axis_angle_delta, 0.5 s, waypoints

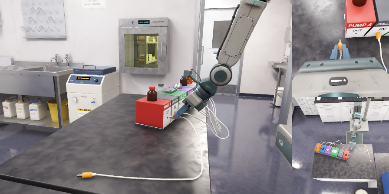R 524 -103 943, 64 -13 -76, -21 -98 -1, 12. Base. Camera 450 669 1203, 24 -94 -24, -97 -25 1

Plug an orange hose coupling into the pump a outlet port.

position: -1.8 -5.9 -3.8; rotation: -0.31 -0.87 -0.37 7.3; gripper: 0.0
base: 0.0 0.0 0.0
